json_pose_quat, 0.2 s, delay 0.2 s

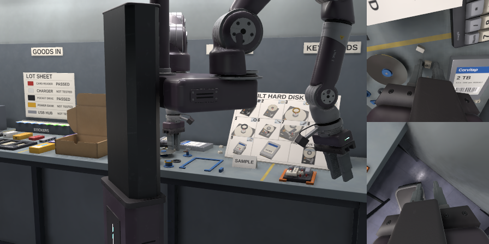R 339 -286 948, 30 -10 -95, -3 -99 10, 28. L 243 543 862, -1 -1 -100, 94 35 -1, 27. Base. Camera -491 -983 1245, 45 88 -15, 89 -46 0
{"right": {"position": [0.339, -0.286, 0.948], "rotation": [0.050, 0.987, -0.007, 0.151], "gripper": 0.028}, "left": {"position": [0.243, 0.543, 0.862], "rotation": [0.001, 0.570, 0.821, -0.007], "gripper": 0.027}, "base": [0.000, 0.000, 0.000]}

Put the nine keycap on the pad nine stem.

{"right": {"position": [0.339, -0.286, 0.949]}, "left": {"position": [0.243, 0.542, 0.862], "rotation": [0.001, 0.570, 0.821, -0.008], "gripper": 0.013}}
